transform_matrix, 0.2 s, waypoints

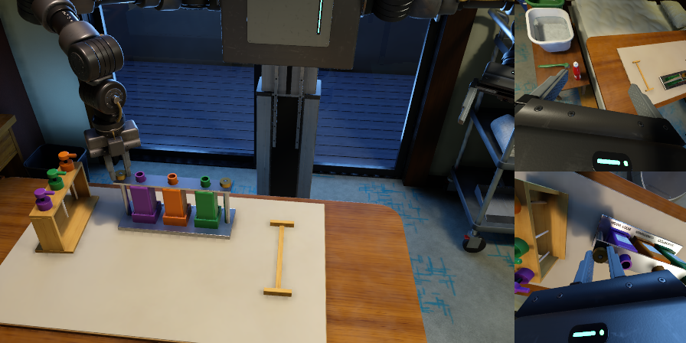R 481 -365 156, 1 0 -100, -55 84 -1, 25. L 480 428 347, 69 -34 -64, -42 -91 3, 110. Base. Camera 1289 56 820, -79 -9 -61, -12 99 1
right matrix: -0.838 -0.546 0.008 0.481 -0.546 0.838 -0.002 -0.365 -0.005 -0.006 -1.000 0.156; gripper: 0.025
left matrix: 0.586 -0.423 0.691 0.480 -0.250 -0.906 -0.342 0.428 0.771 0.028 -0.637 0.347; gripper: 0.110
base: 0.000 0.000 0.000

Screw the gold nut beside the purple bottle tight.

right matrix: -0.842 -0.539 0.008 0.481 -0.540 0.842 -0.004 -0.365 -0.005 -0.008 -1.000 0.156; gripper: 0.036
